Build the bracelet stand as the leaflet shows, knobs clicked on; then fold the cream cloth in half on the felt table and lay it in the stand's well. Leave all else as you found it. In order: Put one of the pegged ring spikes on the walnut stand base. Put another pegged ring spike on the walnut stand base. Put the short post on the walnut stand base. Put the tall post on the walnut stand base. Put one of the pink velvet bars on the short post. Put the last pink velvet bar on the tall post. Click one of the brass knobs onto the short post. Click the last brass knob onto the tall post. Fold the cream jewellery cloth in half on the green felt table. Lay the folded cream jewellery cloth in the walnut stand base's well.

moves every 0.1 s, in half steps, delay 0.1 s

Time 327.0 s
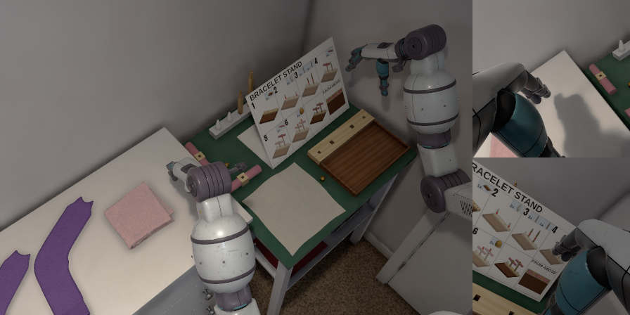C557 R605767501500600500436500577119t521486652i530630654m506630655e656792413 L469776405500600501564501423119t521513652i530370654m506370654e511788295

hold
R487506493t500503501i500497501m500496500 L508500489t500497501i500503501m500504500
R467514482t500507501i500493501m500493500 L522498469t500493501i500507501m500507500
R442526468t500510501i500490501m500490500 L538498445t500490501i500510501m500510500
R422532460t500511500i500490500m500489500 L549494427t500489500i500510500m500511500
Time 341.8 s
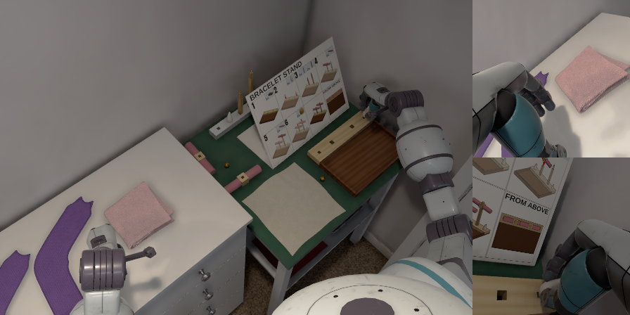C557 R619821513498599515478485596011t521538653i530569654m506571654e644780369 L422773354500600500551500414060t521482653i530402654m506402654e425799251

hold
R499500501499500499500
R497500503496500496500
R496500504493500493500
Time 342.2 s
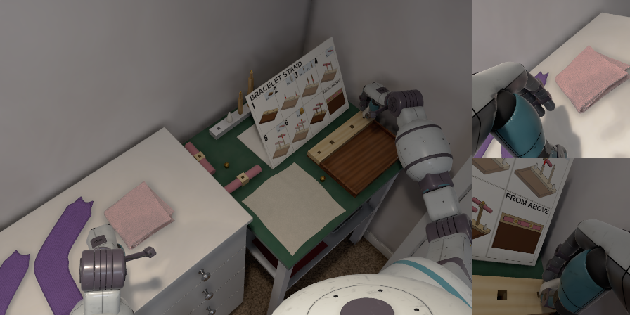C557 R619821513499599513478487597011t521539653i530570654m505571654e644780369 L422773354500600500551500414060t521482653i530402654m506402654e425799251

R494500506490500493500
R496504504491500494500
R499506504496500496500
R500510500497500497500
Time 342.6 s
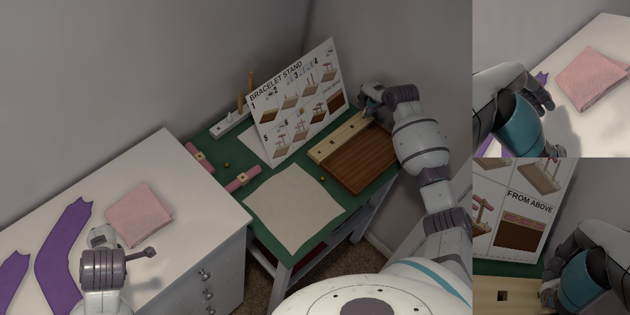C557 R618822514503600508477492597011t521539653i530570654m505571654e642778373 L422773354500600500551500414060t521482653i530402654m506402654e425799251

R500510500
R500512500
R500514500
R500502500t502508498i499493498m500498500
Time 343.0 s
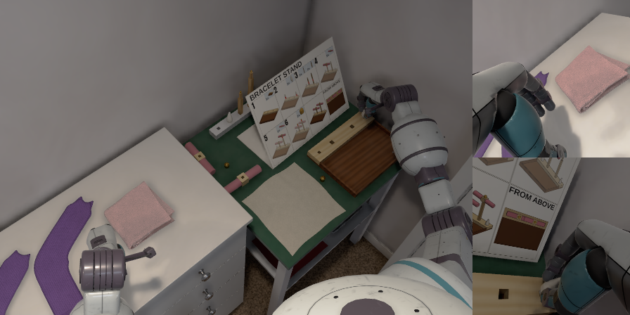C557 R618823514503600508477493597011t521539653i530570654m506571654e642778373 L422773354500600500551500414060t521482653i530402654m506402654e425799251

R501500501t502509498
hold
hold
Ri500492497
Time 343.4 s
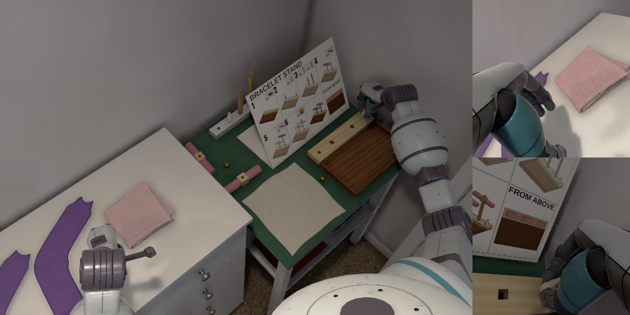C557 R618823514503600508477493597011t522539653i530570655m505570655e642778373 L422773354500600500551500414060t521482653i530402654m506402654e425799251

hold
Ri500493497
R500500500t501507499i499494498
R500496500
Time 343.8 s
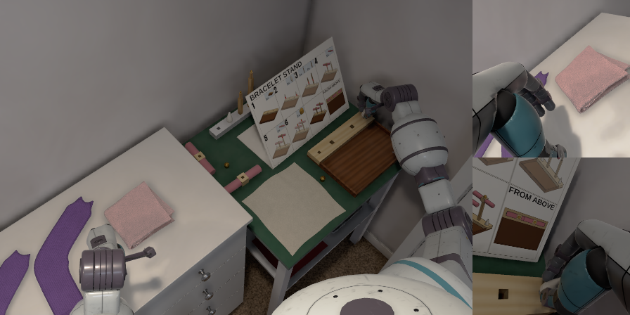C557 R618823514503600508477493597011t522539653i530569654m505570655e642778373 L422773354500600500551500414060t521482653i530402654m506402654e425799251

R500494500
R500492500
R500494500
hold
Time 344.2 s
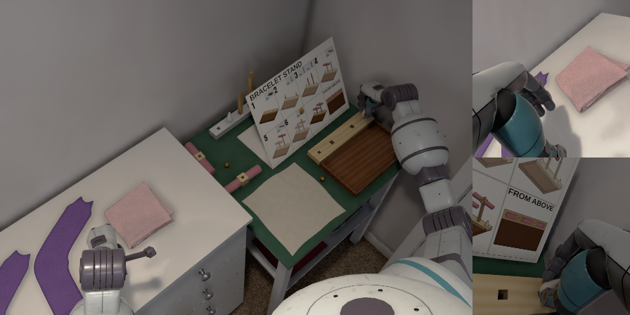C557 R618822514503600508477493597011t522539653i530570655m505570655e642777373 L422773354500600500551500414060t521482653i530402654m506402654e425799251

hold
L500500500
R501502501
R501504501499502501500
R501508501
R500510500
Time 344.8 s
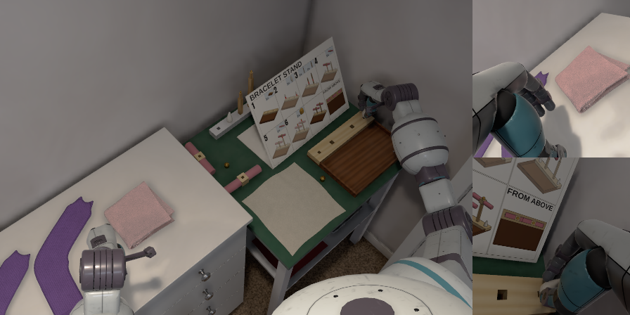C557 R618822514503600507478494597011t522539653i530570655m505570655e642777373 L422773354500600500551500414060t521482653i530402654m506402654e425799251

R500512500
R500516500t500508498
R500500500t500509497i500493497m501498499
Rt500510497i500492497
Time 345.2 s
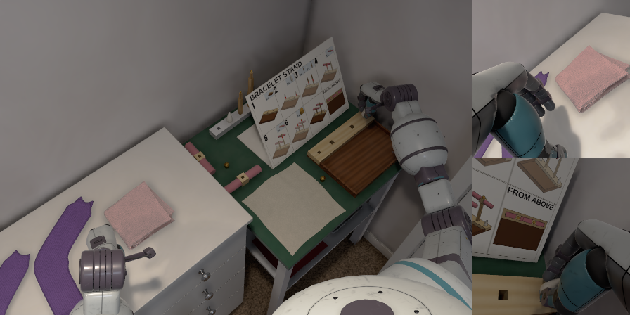C557 R618823514503600507478494597011t522539653i530569654m505570655e641777374 L422773354500600500551500414060t521482653i530402654m506402654e425799251

hold
R501502501
hold
hold
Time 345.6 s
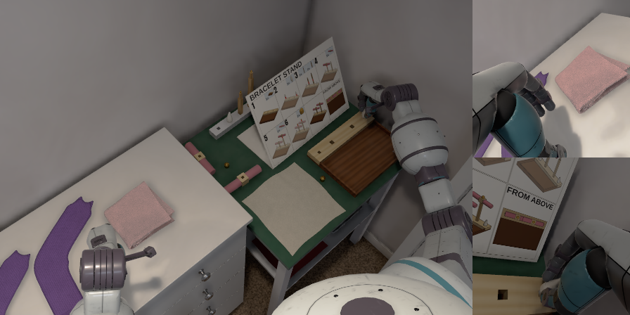C557 R619823514503600507478494597011t521539653i530569654m506571655e642777374 L422773354500600500551500414060t521482653i530402654m506402654e425799251

R500498500t501509498i499494498
R500494500t501507498i499495498m500498499
R500492500
R500492500
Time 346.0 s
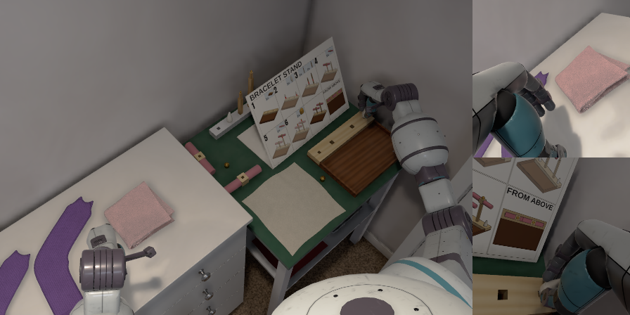C557 R618822514503600507478494597011t521538653i529569654m506571655e642777374 L422773354500600500551500414060t521482653i530402654m506402654e425799251

hold
hold
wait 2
R499502501501502499500
R499506501503502497500
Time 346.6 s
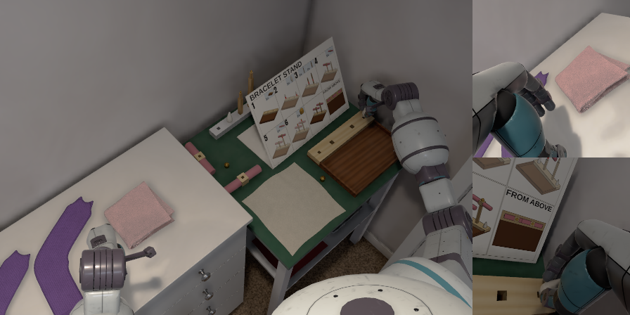C557 R618821514503600507478494597011t521538653i529569654m506571655e642777374 L422773354500600500551500414060t521482653i530402654m506402654e425799251

R499510501
R500510500
R500510500
R500514500
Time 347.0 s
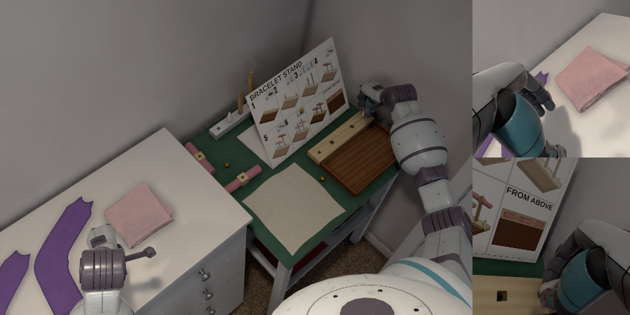C557 R618822514504600508479493597011t521538653i529569654m506571655e642778373 L422773354500600500551500414060t521482653i530402654m506402654e425799251

R500516500499500499500t501509498
R500500500t501511497i500493498
R500500500500500500500
hold
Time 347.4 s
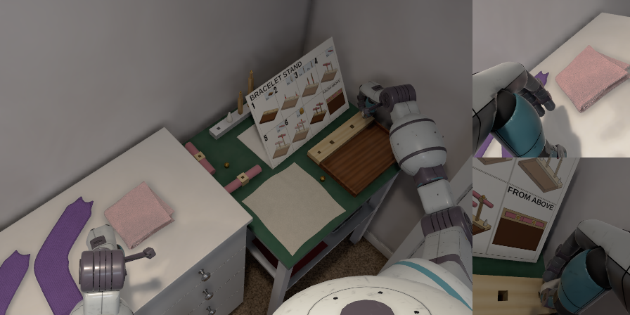C557 R618822514505600508479493597011t521539653i530569654m506571655e642778373 L422774354500600500551500414060t521482653i530402654m506402654e425799251

Rt501510498m500497499
hold
hold
R500498500t501509498i500494498
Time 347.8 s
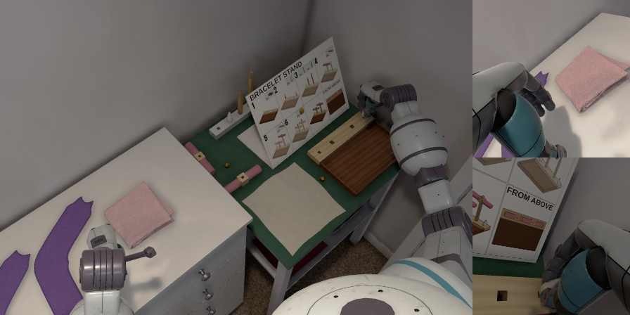C557 R618822514504600509479492597011t521539653i530569654m506571655e642778373 L422773354500600500551500414060t521482653i530402654m506402654e425799251

R501496501t501507498i500495498m500498499
R501492501
R500492500i499495498
hold
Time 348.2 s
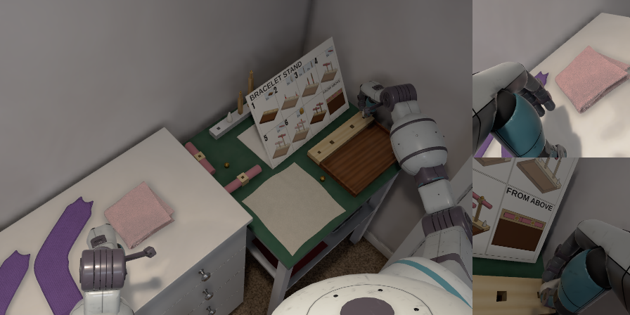C557 R618822514504600509479493597011t521539653i530569654m505571655e642778373 L422773354500600500551500414060t521482653i530402654m506402654e425799251

hold
hold
hold
R501502499
R501506496499500501500
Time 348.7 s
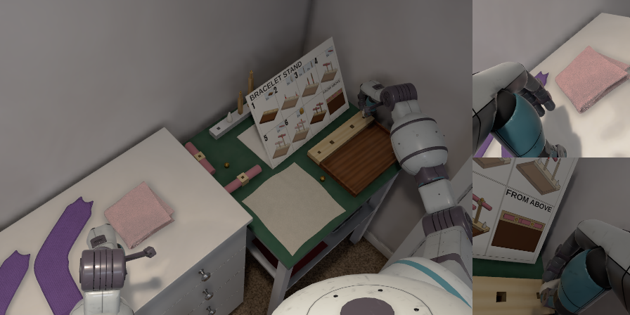C557 R618821514504600509479493597011t521539653i530569654m505571655e642778373 L422773354500600500551500414060t521482653i530402654m506402654e425799251

R501508496
R501510499
R500510500
R500512500
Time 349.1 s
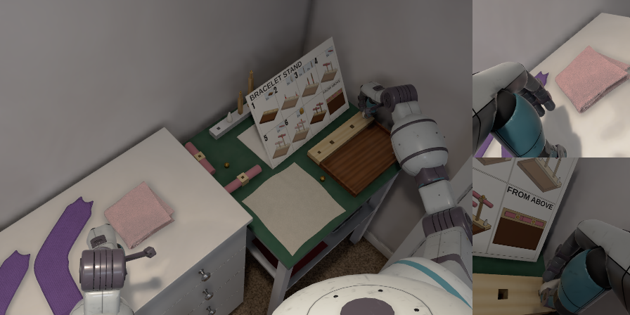C557 R618823514504600508479493598011t521539653i530569654m505571654e642778373 L422773354500600500551500414060t521482653i530402654m506402654e425799251

R500516500t501508498i500494498
R500500500t501510498i500493498m501497499
R500500500500500500500
Ri499492497
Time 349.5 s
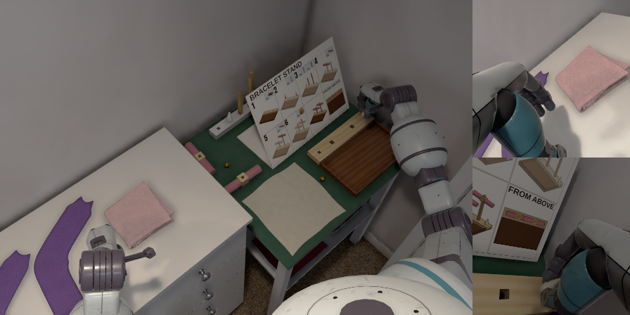C557 R618823514504600508479493598011t522539653i530569655m506571655e642778373 L422773354500600500551500414060t521482653i530402654m506402654e425799251

Rt501510497
hold
hold
R501496499t501509498i500494498
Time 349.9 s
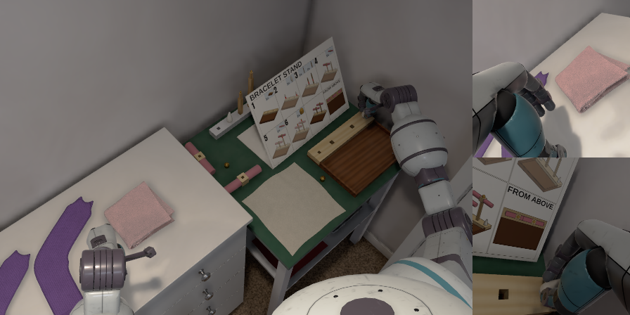C557 R618823514504600508479493597011t522539653i529569654m506571655e642778373 L422773354500600500551500414060t521482653i530402654m506402654e425799251

R501494499t501507498i500495498m500498499
R501492499
R500494500
hold
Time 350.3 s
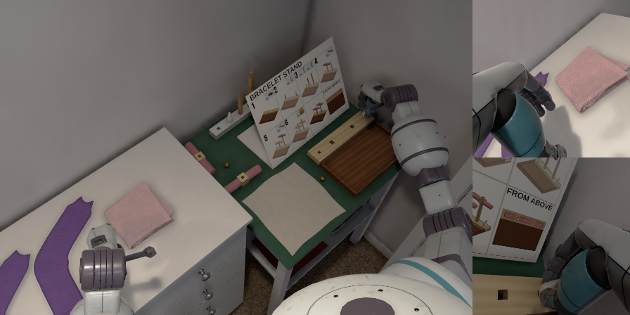C557 R619822513504600508479492597011t522538653i530569654m506571655e642778373 L422773354500600500551500414060t521482653i530402654m506402654e425799251

hold
R500500500
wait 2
R500502500
R497504500501502499500
R496508501501502496500
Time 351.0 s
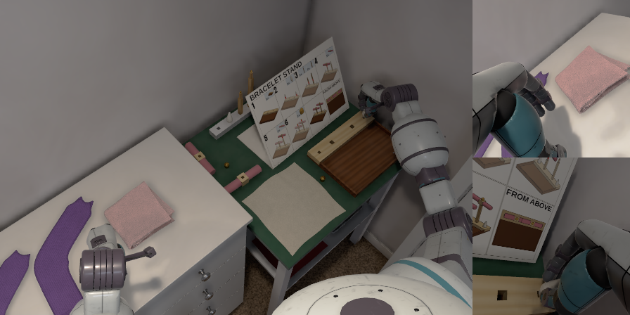C557 R618822514504600508479493598011t522538653i530569654m506571655e642778373 L422773354500600500551500414060t521482653i530402654m506402654e425799251

R497510500
R499512501
R500514500
R500516500
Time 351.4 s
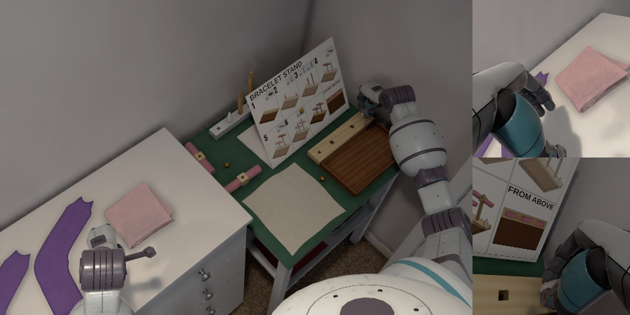C557 R618823514505599509480492598011t522538653i530569654m506570654e642778373 L422773354500600500551500414060t521482653i530402654m506402654e425799251

R500500500t501510498i500494498m500498499
hold
hold
Rm500496499
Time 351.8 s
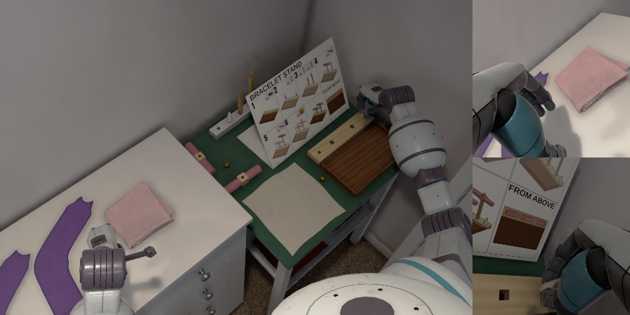C557 R618823514505599509480492598009t522540653i530567654m506571655e642778373 L422773355500600500551500414060t521482653i530402654m506402654e425799251

Rt500509498m500495498
hold
Rt500506498i500497499
R500496500
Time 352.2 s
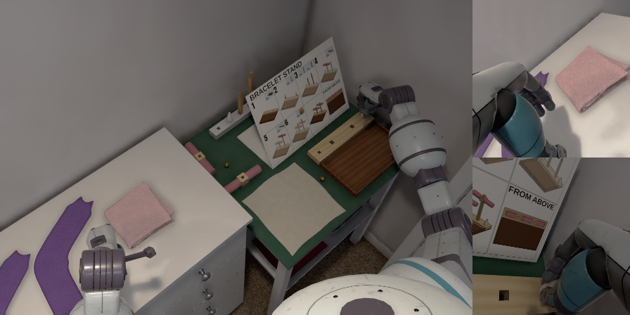C557 R618823514505599509480492598008t522541653i530567654m505571655e642778372 L422773354500600500551500414060t521482653i530402654m506402654e425799251

R500492500
R500490500
hold
R500498500
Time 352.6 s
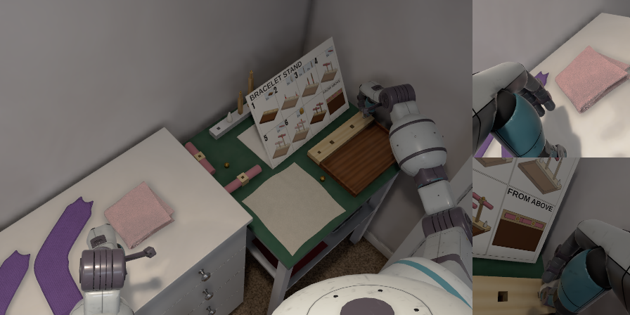C557 R618821514506599509480492598008t522540652i530567653m505571655e642778373 L422773354500600500551500414060t521482653i530402654m506402654e425799251

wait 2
R501498499503500500500
R503498497506500500500
R503498497508500500500
R501502499
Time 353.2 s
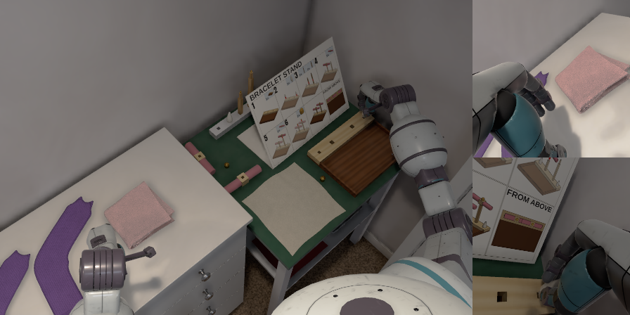C557 R618821513506599511480490597008t522540652i530567653m505571655e643779371 L422773354500600500551500414060t521482653i530402654m506402654e425799251

R500508500t499506498
R500514500
R499514499
R499516499t499508498
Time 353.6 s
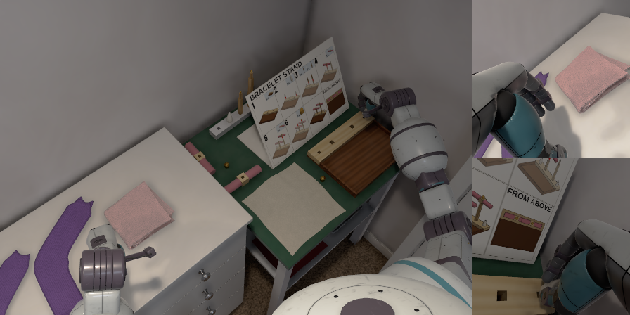C557 R618822514505599514480488597008t522540652i530567653m505571654e643780370 L422773354500600500551500414060t521482653i530402654m506402654e425799251

R501500501t499509498i499497499m501495498
R501500501t499510498i499496499
hold
hold
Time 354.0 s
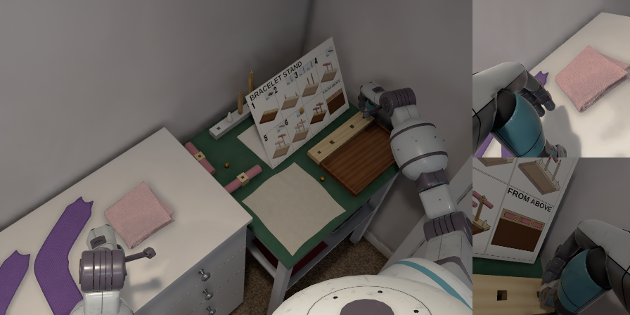C557 R618822514506599513480488597008t522540653i530567654m506571654e643780370 L422773354500600500551500414060t521482653i530402654m506402654e425799251

hold
R500502500
Rt499508498i500498499
R500500500t499506498
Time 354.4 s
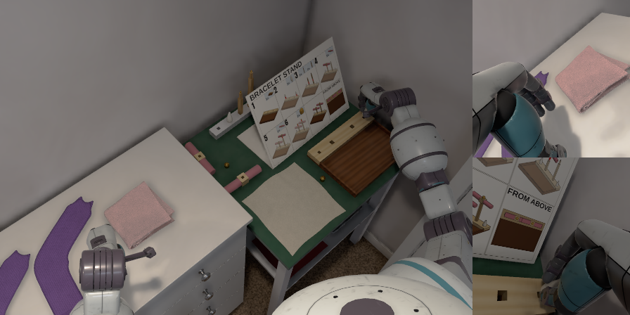C557 R618822513505599513480488597008t522540653i530567654m506571654e643780370 L422773354500600500551500414060t521482653i530402654m506402654e425799251

R500498500t499507498
R499498499t499508498
R496498499
hold
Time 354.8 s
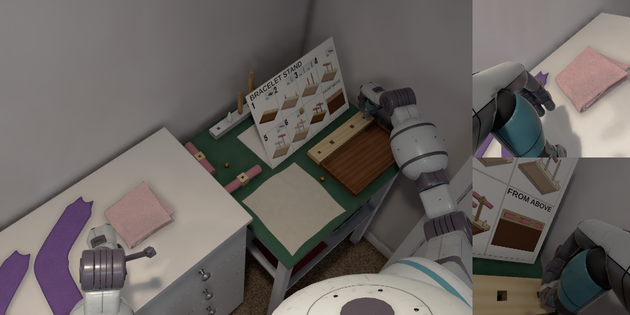C557 R618822513505599513480488597008t522540653i530567654m506571654e643780370 L422773354500600500551500414060t521482653i530402654m506402654e425799251

hold
R499500499
Rt499509498i500497500
Rt499509497i500497499
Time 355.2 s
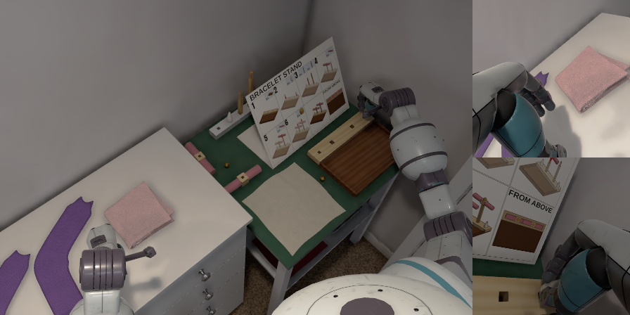C557 R618822513505599513480488597008t522540653i530567654m506571655e643780370 L422773354500600500551500414060t521482653i530402654m506402654e425799251

hold
Rt499509497
hold
R500504500
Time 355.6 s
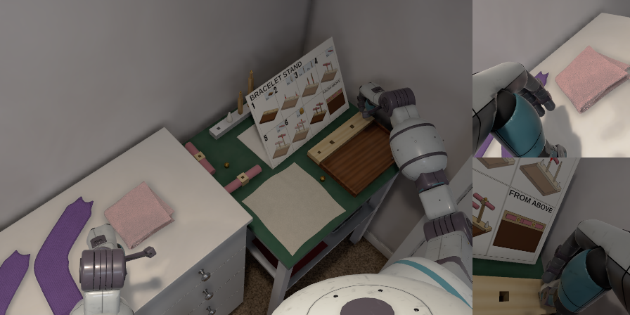C557 R618822513505599513480488597008t522540653i530567654m506571655e643780370 L422773354500600500551500414060t521482653i530402654m506402654e425799251

R500508500
R500510500
R500510500
R500510500
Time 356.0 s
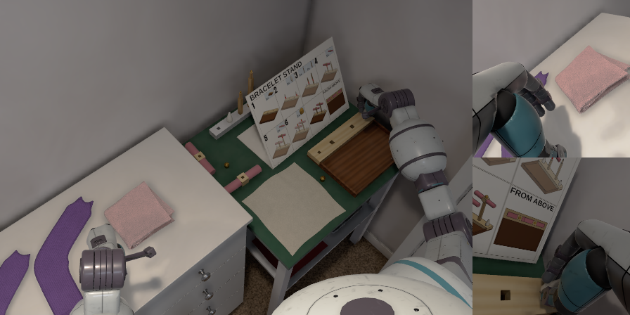C557 R618823513505599513480488597008t522540653i530567654m506571655e643780370 L422773354500600500551500414060t521482653i530402654m506402654e425799251

R500512500
R500512500
R500512500t499510497m501494497
R500510500i499496499
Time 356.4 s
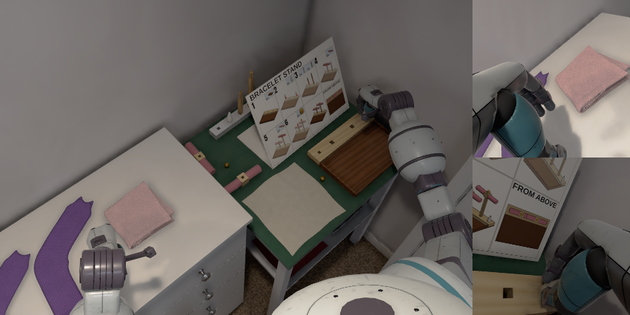C557 R618826513505599513480488597008t522540653i530567654m506571655e642781370 L422773354500600500551500414060t521482653i530402654m506402654e425799251

R500506500
R500504500m500493497
hold
hold
